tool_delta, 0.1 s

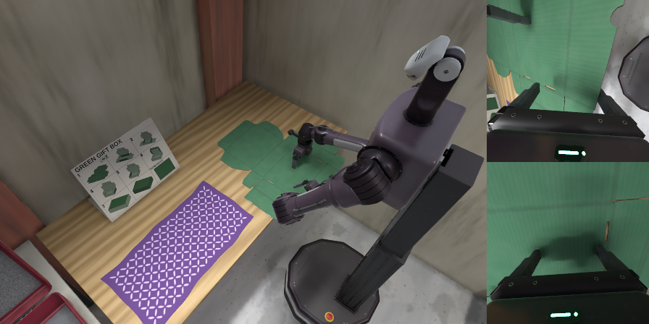R 318 1278 1077, 0 100 0, 63 0 78, 110. L 306 1269 844, -44 82 37, 63 57 -53, 110. Base. Camera 2073, 1 77 64, 100 -1 0

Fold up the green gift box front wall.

R500500501 L500493490 B500500500
